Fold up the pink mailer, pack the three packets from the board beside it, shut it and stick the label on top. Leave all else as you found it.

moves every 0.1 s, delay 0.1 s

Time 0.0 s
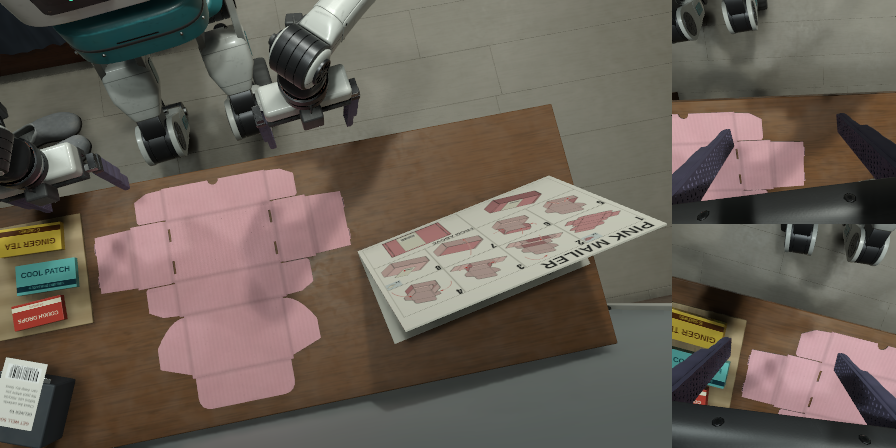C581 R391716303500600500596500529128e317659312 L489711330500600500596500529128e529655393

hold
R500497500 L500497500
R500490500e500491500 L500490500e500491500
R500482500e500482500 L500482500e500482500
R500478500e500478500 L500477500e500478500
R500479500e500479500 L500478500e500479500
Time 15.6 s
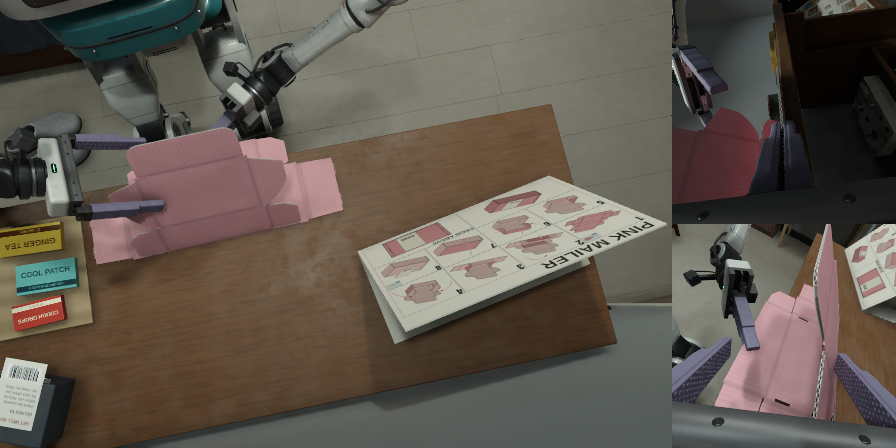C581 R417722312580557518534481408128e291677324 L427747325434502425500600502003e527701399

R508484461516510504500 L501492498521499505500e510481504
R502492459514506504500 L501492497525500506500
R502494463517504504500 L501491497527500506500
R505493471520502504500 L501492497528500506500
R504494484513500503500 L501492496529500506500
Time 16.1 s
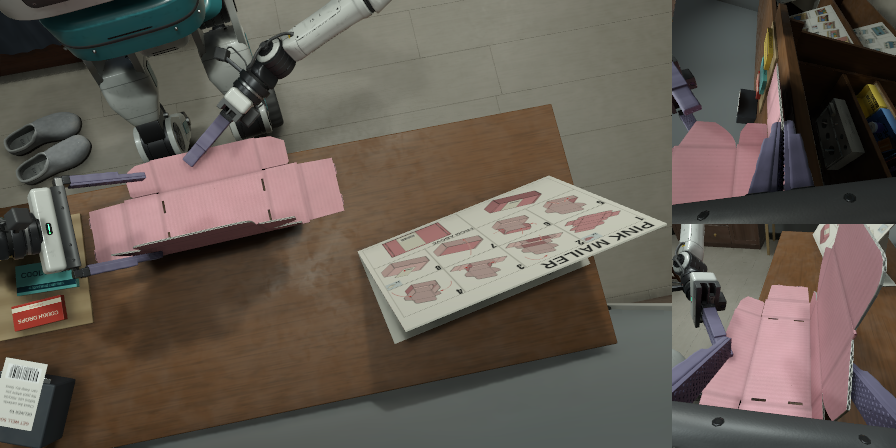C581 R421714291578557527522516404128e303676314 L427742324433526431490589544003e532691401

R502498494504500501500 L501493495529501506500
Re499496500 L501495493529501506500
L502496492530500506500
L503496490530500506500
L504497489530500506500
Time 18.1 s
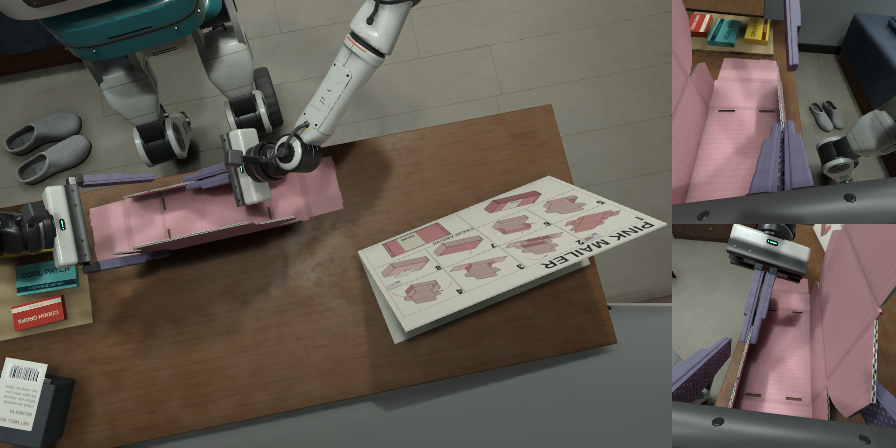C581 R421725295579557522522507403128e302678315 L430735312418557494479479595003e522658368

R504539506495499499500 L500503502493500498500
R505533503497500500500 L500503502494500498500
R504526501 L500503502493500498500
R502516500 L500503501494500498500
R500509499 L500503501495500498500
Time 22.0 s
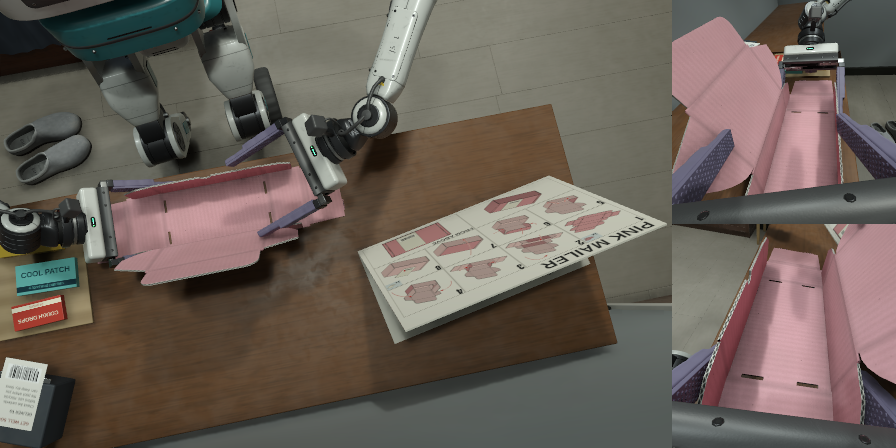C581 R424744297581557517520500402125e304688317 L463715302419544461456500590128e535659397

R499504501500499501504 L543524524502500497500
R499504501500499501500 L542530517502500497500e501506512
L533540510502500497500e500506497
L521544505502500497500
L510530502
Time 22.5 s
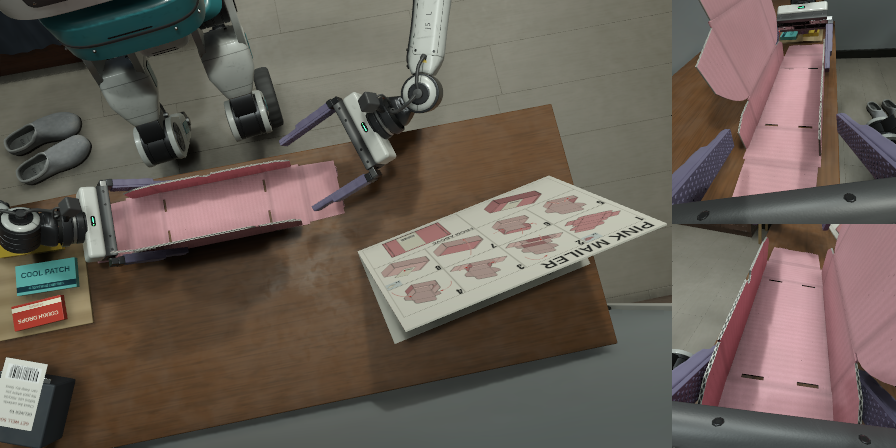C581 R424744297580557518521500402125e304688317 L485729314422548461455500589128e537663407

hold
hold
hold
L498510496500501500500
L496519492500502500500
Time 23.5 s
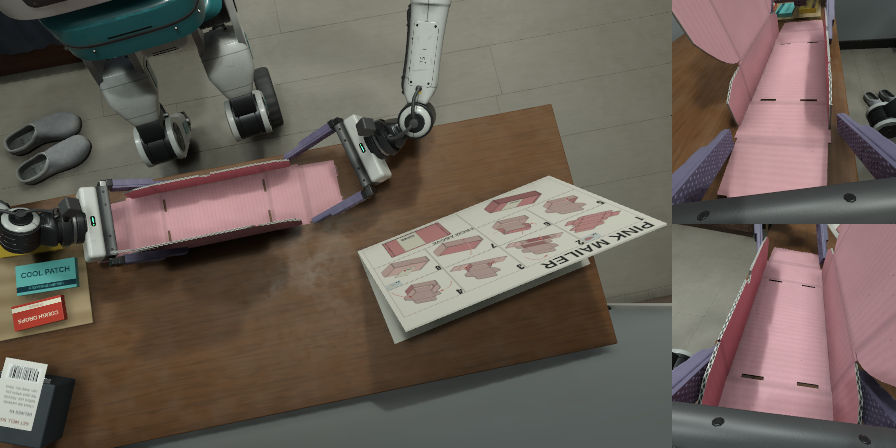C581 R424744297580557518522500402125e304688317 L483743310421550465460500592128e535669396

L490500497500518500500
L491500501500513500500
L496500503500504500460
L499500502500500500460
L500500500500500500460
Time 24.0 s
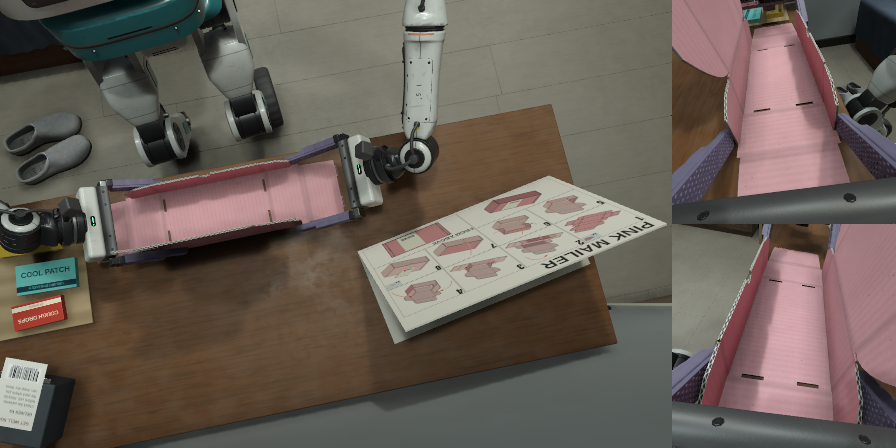C581 R424744297580557518522500402125e304688317 L480743308415550483481500598128e531671383

Le499495498
L500500500500500500490
L500500500500500500490
L500501500500500500497
hold
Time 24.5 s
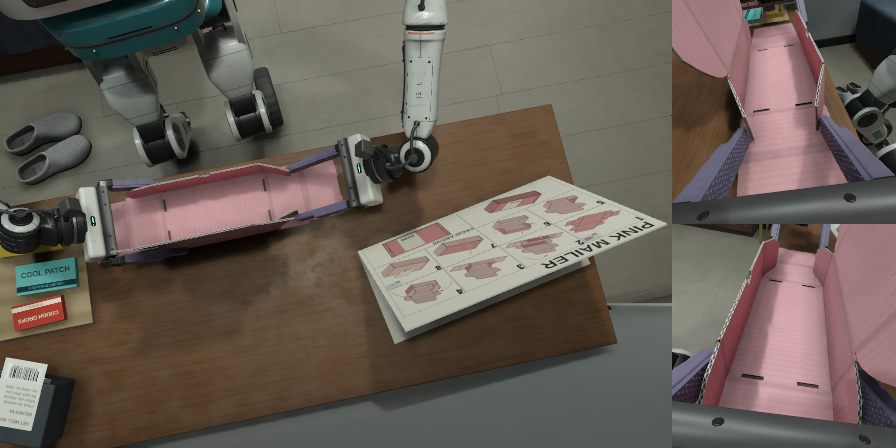C581 R424744297580557518522500402124e304688317 L480743308415550483481500598089e531669383

hold
L500500500
hold
hold
L500500500500500500490
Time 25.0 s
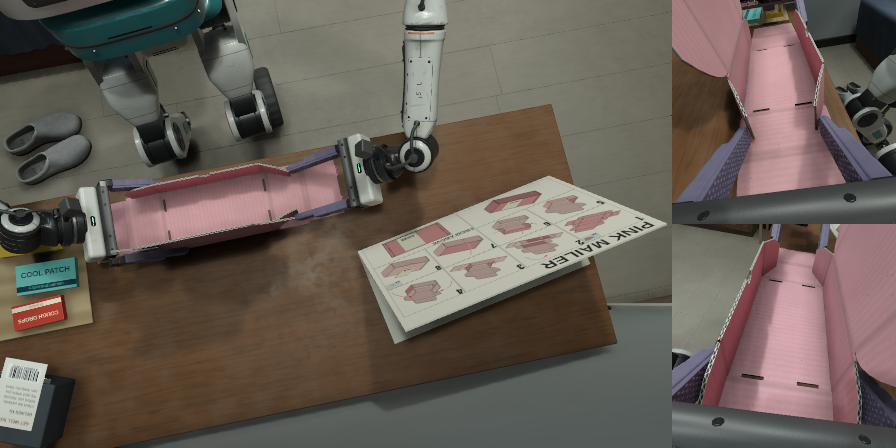C581 R424744297580557518522500402124e304688317 L480743308415550483481500598086e531670383

L497500499500500500490
L493500499500500500490
L490500498
L490500497500500500490
L489500498500500500490
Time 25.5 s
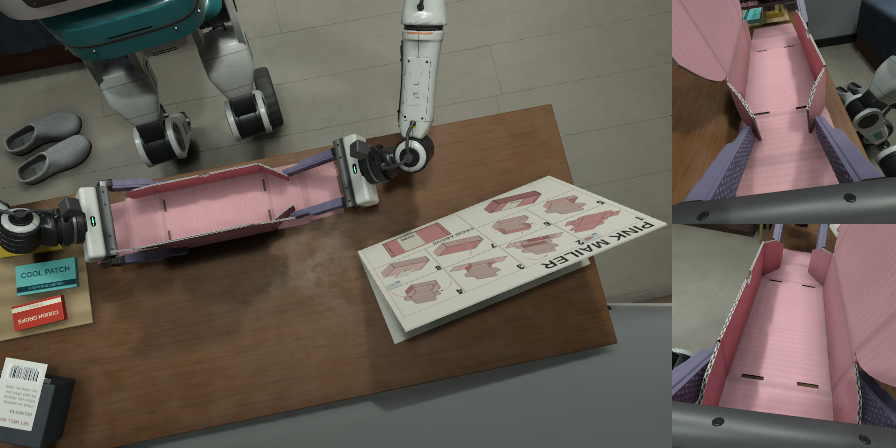C581 R424744297580557518522500402124e304688317 L477744308415550483481500598068e531669383

L489500498500500500490
L486500497500500501469
L483499496
L479498495
L475497495500500500508
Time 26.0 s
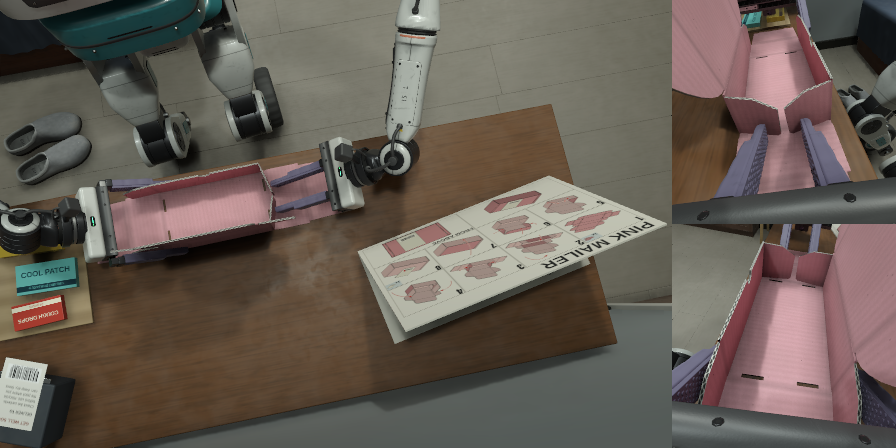C581 R424744297580557518522500402124e304688317 L470743306415550483481500598036e530669381

L477498495
L480499496500500500540
L484500496500500500540
L489500497500500500526
L493500499
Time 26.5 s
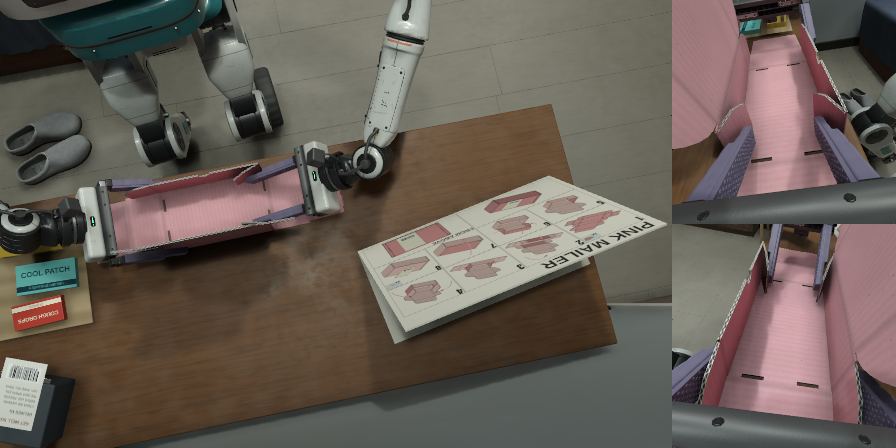C581 R423744297580557518522500402125e304688317 L459742304415550483480500598076e529669379

hold
hold
L501501499500500500490
L501501499500500500490
L502501500500500500490
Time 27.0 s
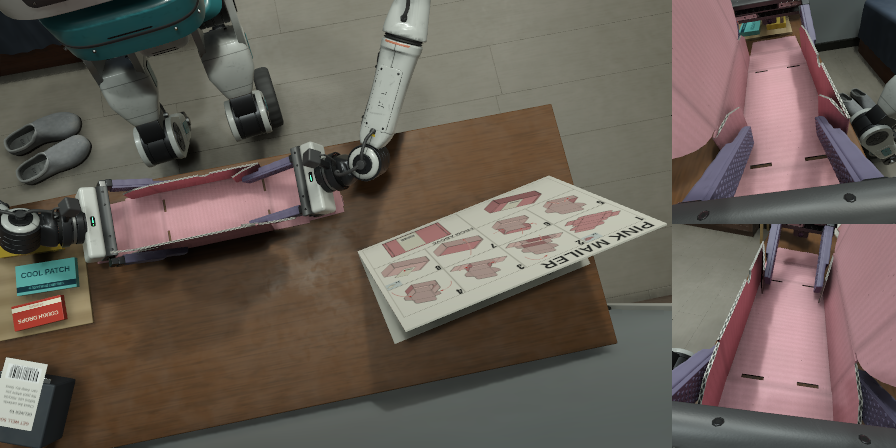C581 R423744297580557518522500402125e304688317 L458742304415550483481500598077e528669378

L506501501e501497502
Re500497499 L512500502e502496503
L528496505500500500490e505498510
L543493508500500500460e507496515
L549491510499501500460e506496513
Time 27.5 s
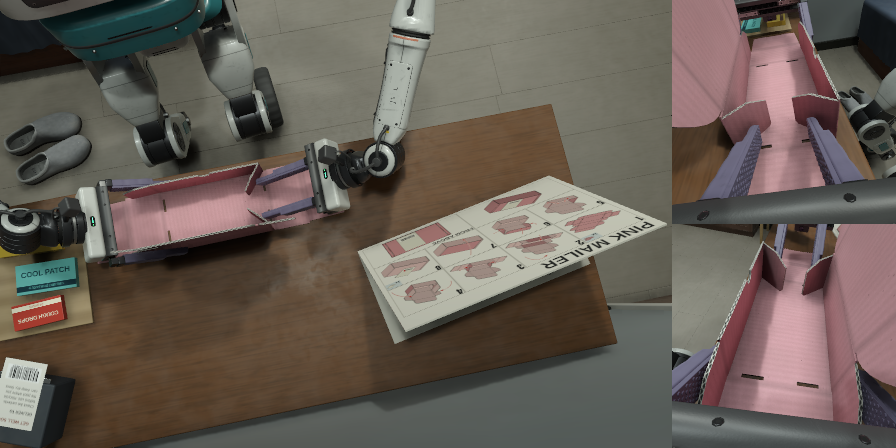C581 R423744297580557518522500402125e304687317 L467741306415550483480500598047e530668380

L548490510496504498464
L543493509483514492500
L539496508470526486500
L538497508464531483500
L538497508463531482500
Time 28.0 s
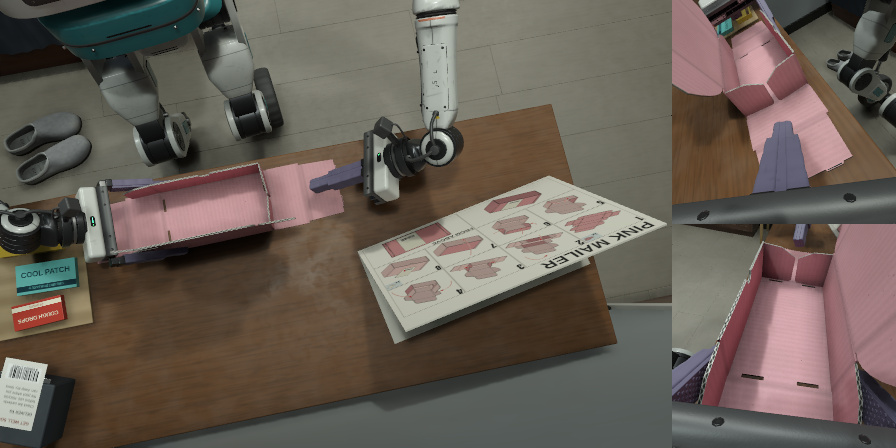C581 R423744297580557518522500402125e304687317 L492737311419558488509533594000e532667386

L538497508463531482500e505493513
L535498507466529484500
L521499505479518490500
L507500501
hold
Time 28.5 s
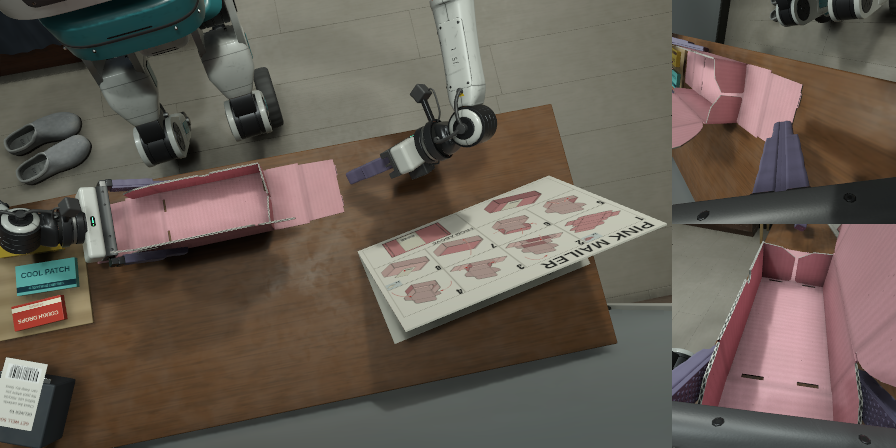C581 R423744297580557518522500402125e304687317 L508736315431571486557566550000e534665392

hold
L500500500500500500500
hold
R500501501500500499490 L500500500
R499497501501500497500 L499500501500499500500
R499493500501500495500 L498500502
R499490499501500493500
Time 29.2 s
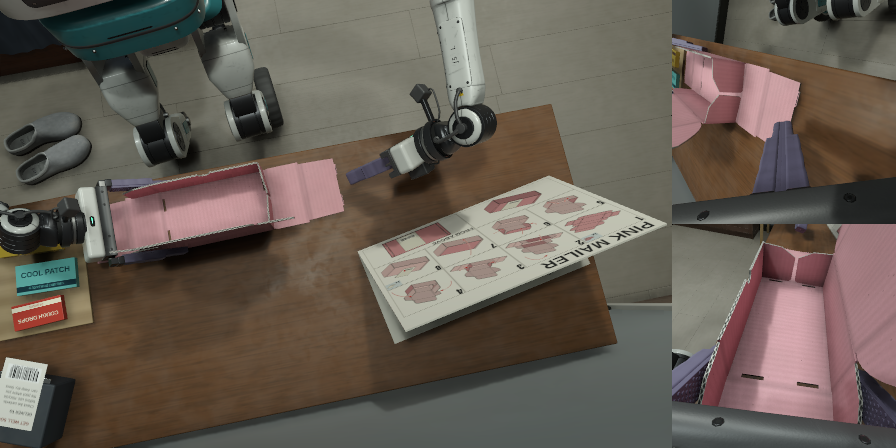C581 R423744297581555519522500403124e303688317 L508736315431571486557566550000e534665393

R499490499502500493500
R499490500501500494500
R499493500501500496500 L496501499
L489502498
R500499500500500499500 L481502496
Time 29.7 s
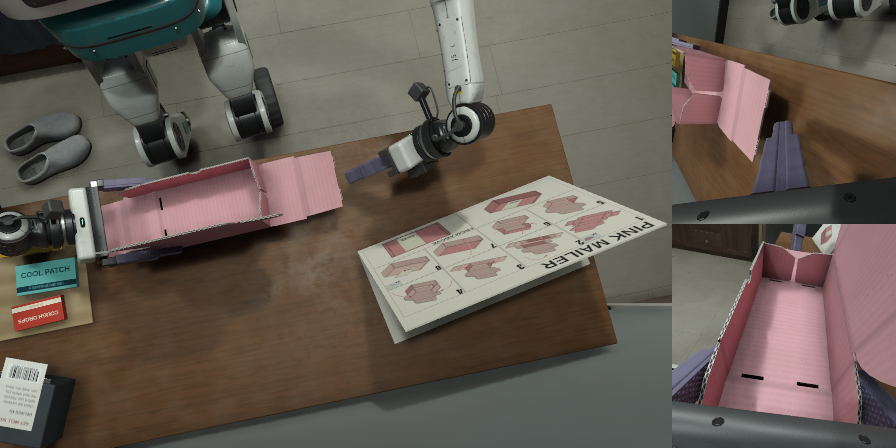C581 R423739297587546520522500402124e301691320 L507736315431571485557566550000e535665393

R500499500 L476500496
R500503500500500502500 L479499496
R502509501499500505500 L487497497
R504513501498500508500 L491497498
R503514501498500509500 L493497498
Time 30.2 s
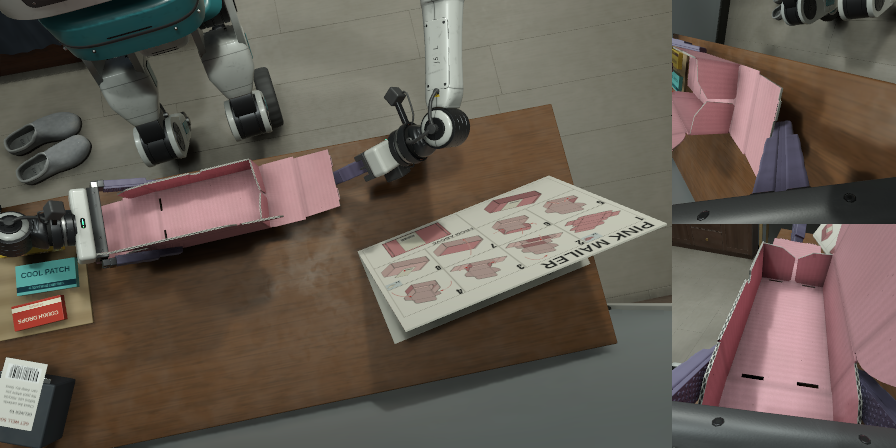C581 R423741297585549519522500402124e301690320 L497736313431571486557565550000e535664393

R501511500498500507500 L495498499500500502524
L497500499499500504500
L497498499498500505540
L494492499497502505540
L488486497495504503540
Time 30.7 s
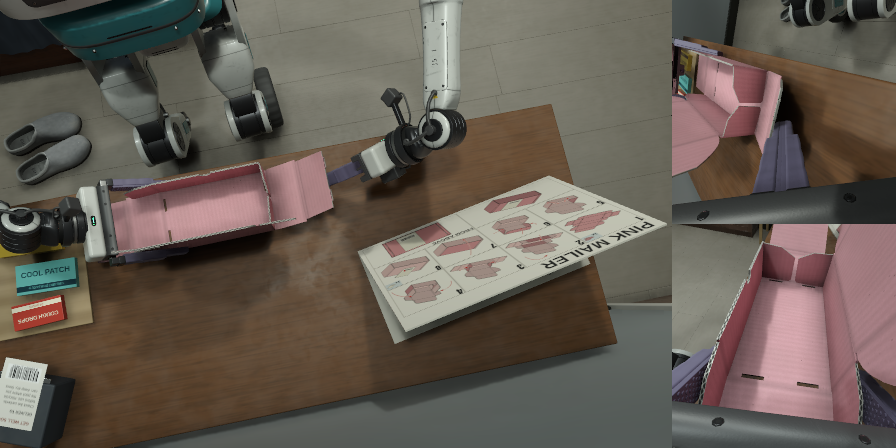C581 R424744297580557518522500402125e304688317 L495735312428567485554569549003e535665393

R499503501500499501500 L481483495494505501537
Re501500499 L474482494494505499500e500491500
L468482493493505499500e499489497
L466487493493506499500e498493494
L467493493493506499500e498499493
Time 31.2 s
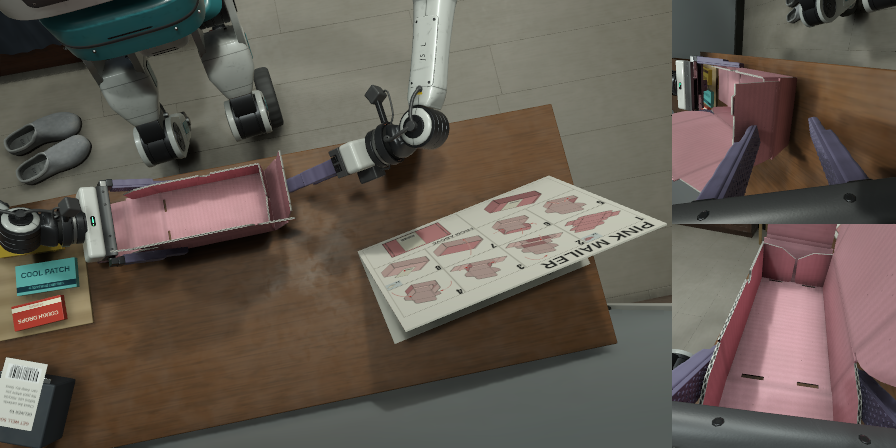C581 R424744297581557518522500402124e304688317 L483726310425565484557574536062e534662393

L469499494494506498500e497500490
L472503494494506496500
L477508495495506493500
L483511497495506490500
L488512498497505488500
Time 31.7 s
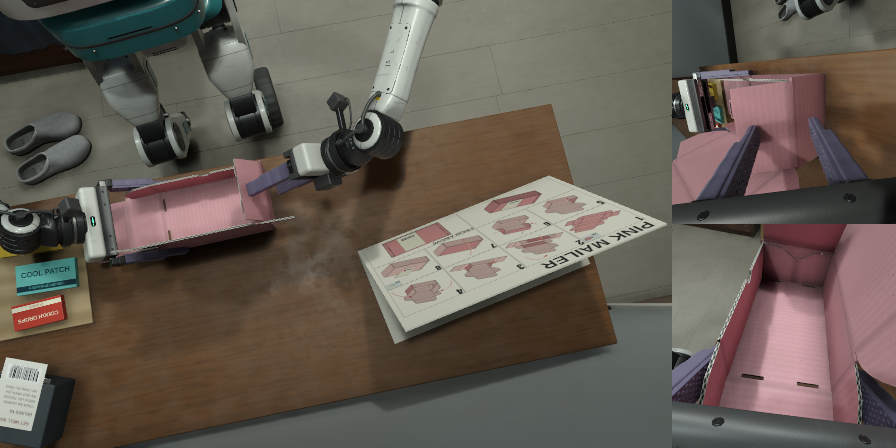C581 R424744297580557519523500403124e304688317 L467726306428568485565573520062e533661387

L491513499501503486500
L494514500504501484495
L497512500504500483500
L500508500503500486500e488481483
hold
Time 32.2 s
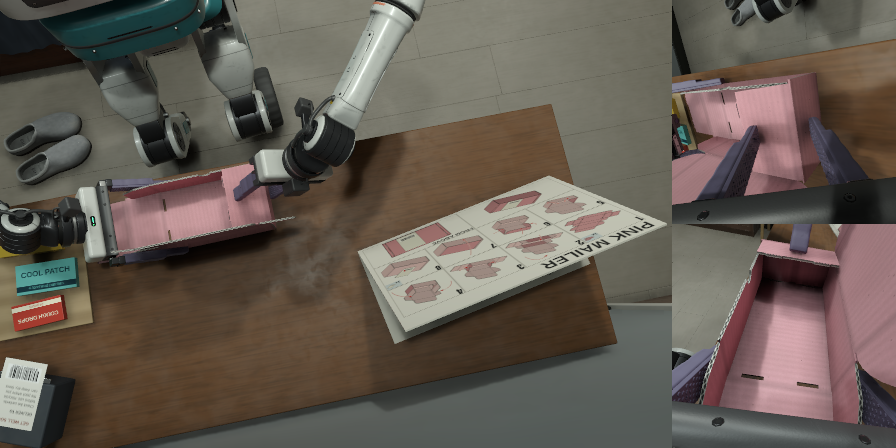C581 R424744297580557518523500403124e304688317 L462732306449585489583552517058e528654378

hold
L501502500
hold
hold
hold
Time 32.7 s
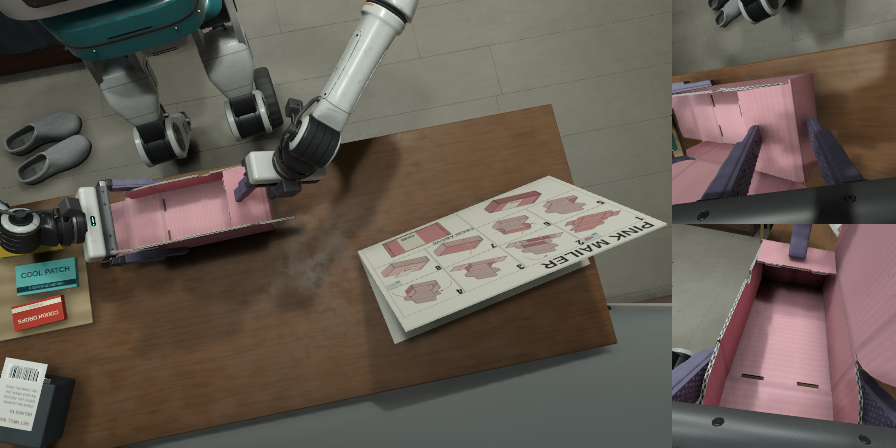C581 R424744297580557518522500403124e304688317 L462733306454588490586547518057e526651376

R500502500500501501510
R500500500 L501502500501500498496
L501505500502500492500
R500499499500500500500 L501508500503500485490
L502510500504499482500
L502509501504500482492
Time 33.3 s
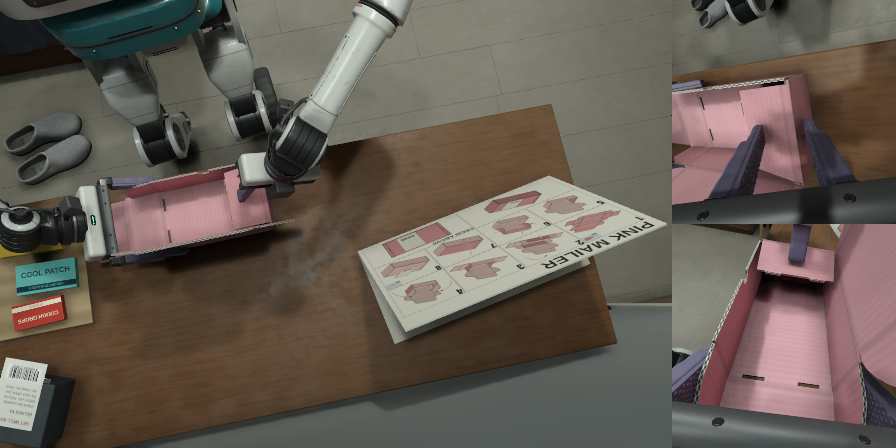C581 R423744298580557518522500402128e304687317 L462734306464593492591536519048e523647372

L503507501504500482500
L503507501504500483490e472483477
R500500500 L505508501503500486500e477489482
L504509500502500490500e486499487
L504515501
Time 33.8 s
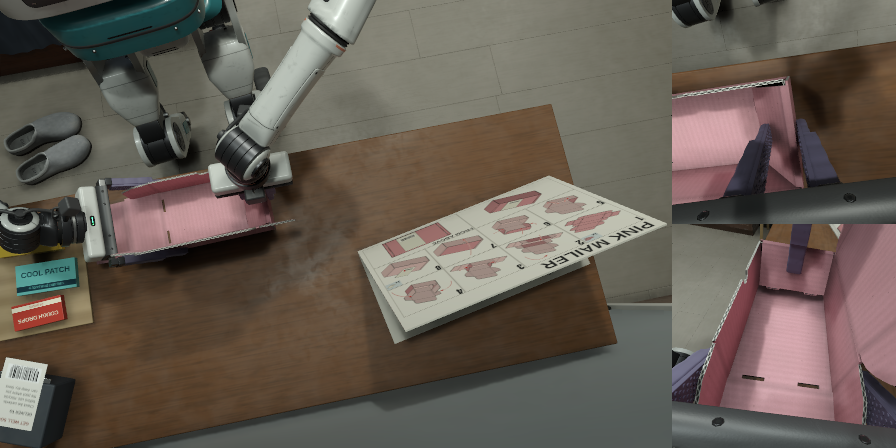C581 R423744297580557518522500402128e304687317 L464737306496600499598505520031e509638360

L503519501
L502514500
L502505500500500500469
L504502501
L506501501e505505503
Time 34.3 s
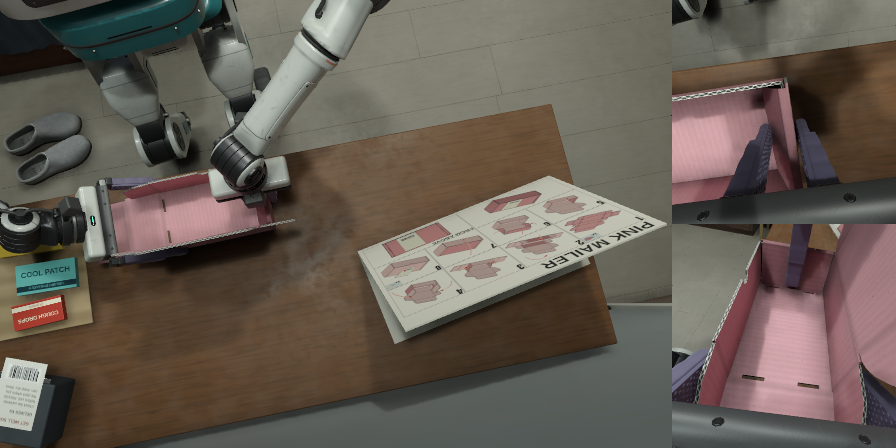C581 R423744297580557518522500402128e304687317 L464743306499600500598501521031e508641357

L507500501e506507503
L507500501e506506503
Le502504500
L503501501
hold
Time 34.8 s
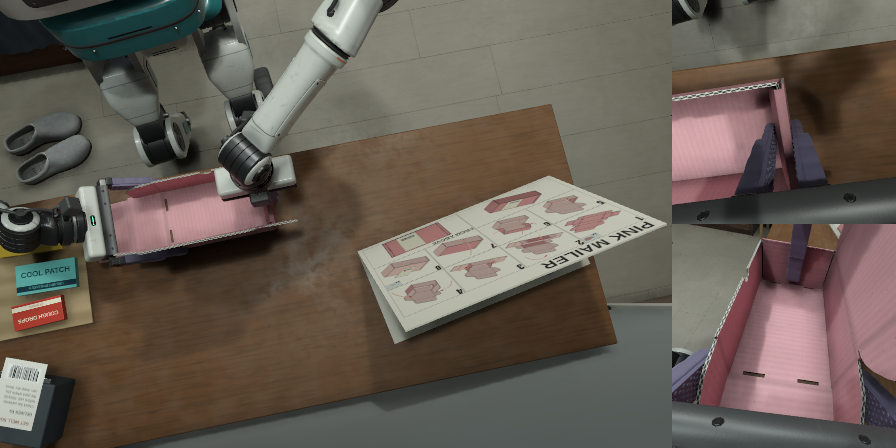C581 R424744297580557518522500402128e304687317 L466743306498600499598502521017e511644359

hold
L499501500
hold
hold
L499501500500500500506
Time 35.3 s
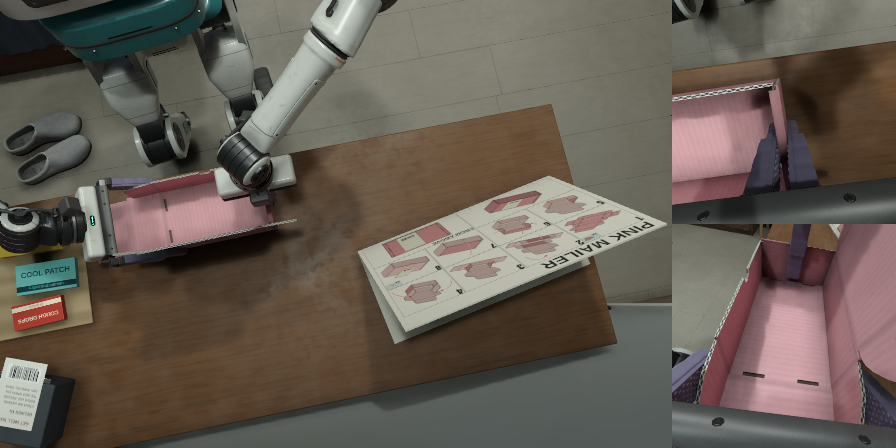C581 R423744297580557518522500402128e304687317 L467743307500600500598500521009e511643359

L499502500
L499505500
L499510500
L499514500
L499515500500501500506
L499510501
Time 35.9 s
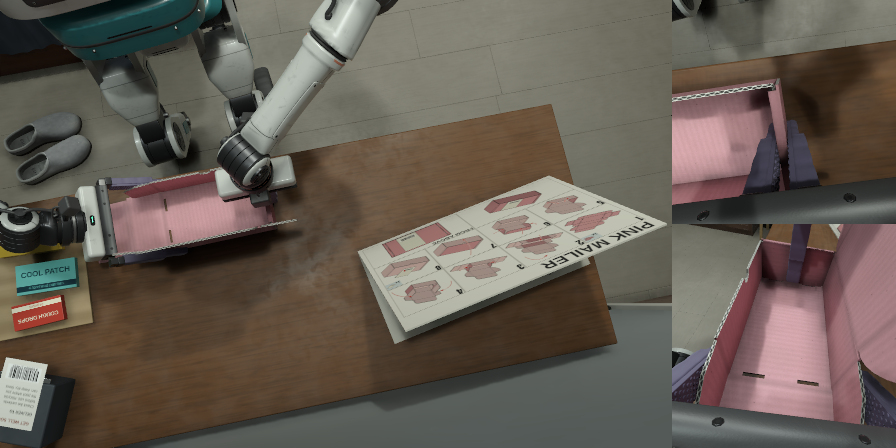C581 R423744298580557518522500402128e304687317 L467745306501600499598499521010e510644358

L499504501
L499503501
L499503501501500501500
hold
hold
R482499495501500498500
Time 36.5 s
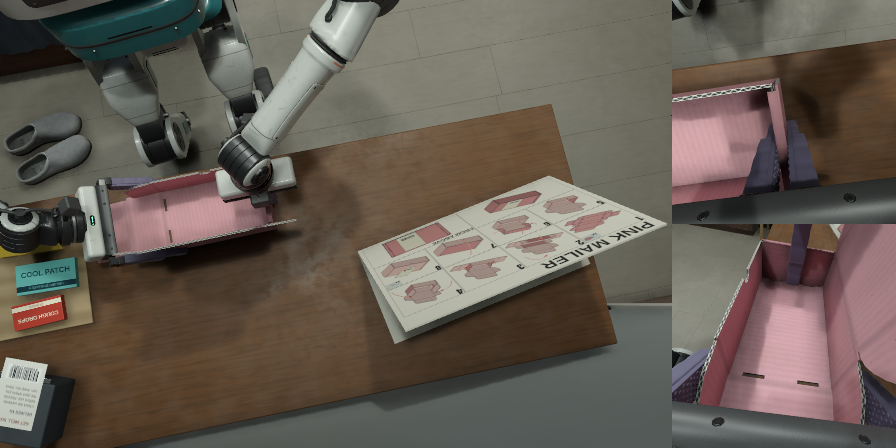C581 R423744298580557518522500402128e304687317 L467746306500600499598500521009e510645358

R464498491501501496500
R456499489501501494500
R460500491501501494500
R473501494
R487501497501500499460
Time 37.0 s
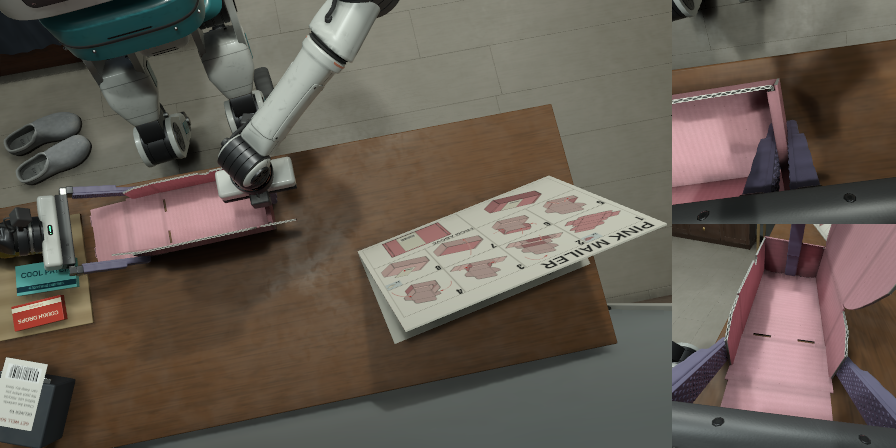C581 R405743293585550517520500402128e292688326 L467746306500600499598500521010e510645358

R496501499501500500460
R499501500500500500460
R501501500500500500466
hold
R500500500500500501497
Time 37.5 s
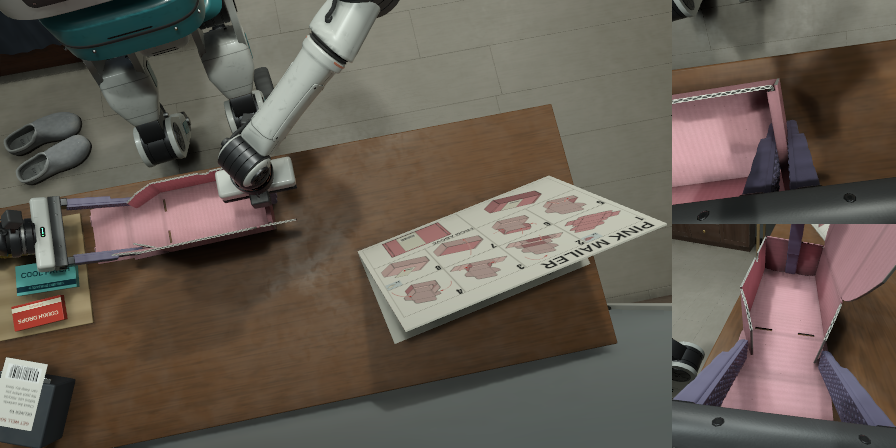C581 R403743293585550517520500402088e291688327 L467746306500600499598500521009e510645358

hold
hold
R501500500500500500490
R503500500500500500490
R507500501500500500490
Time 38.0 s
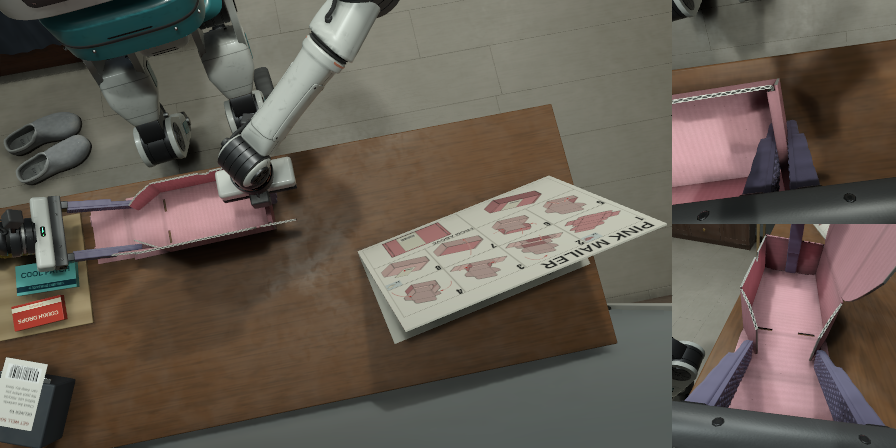C581 R403743293585550517520500402076e291687327 L467746306500600499598500521009e510645358

R510500502500500499490
R511500503500499499490
R511501503500499500490
R511501502500500500469
R513500503
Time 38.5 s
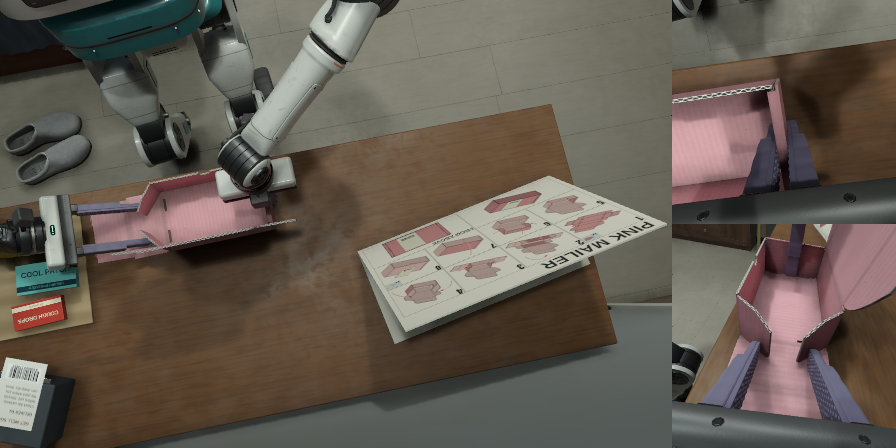C581 R408744294585550518521500402050e293689326 L467746306500600499598500521010e510645358

R516499503e508499492
R521498504
R525497505500500500514
R523498505
R520499505500500500540
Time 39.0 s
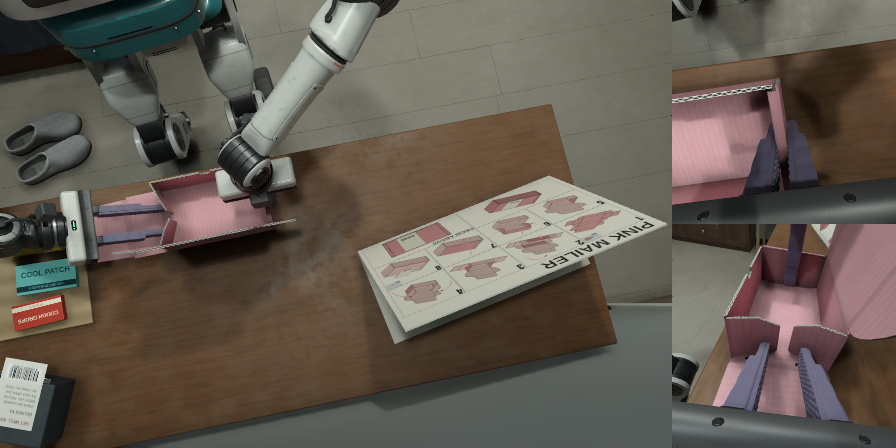C581 R418743296585550518521500402036e298689322 L467746306500600499598500521009e510645358

R516499503500500500540
R512500502500500500535
R507500501
hold
hold
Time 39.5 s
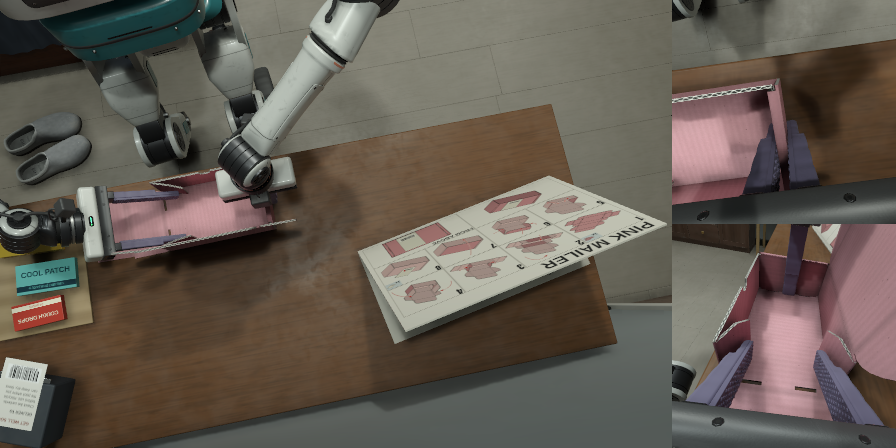C581 R425742297585550518521500402076e303690318 L467746306500600499598500521009e510645358

R499501499500500500490
R499501499500500500490
R498501499500500500490
R495501499
R488500498500500500490
